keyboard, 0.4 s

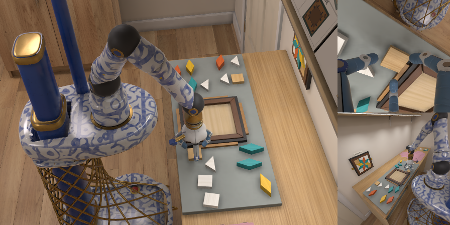R 1 1375 1163, 0 100 7, -6 -7 100, 63, tips 0 -40 141, 34 20 141, -34 20 142. Base. Camera 2230, -5 71 70, 100 7 0

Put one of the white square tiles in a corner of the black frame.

> a1 f11 s1 x1
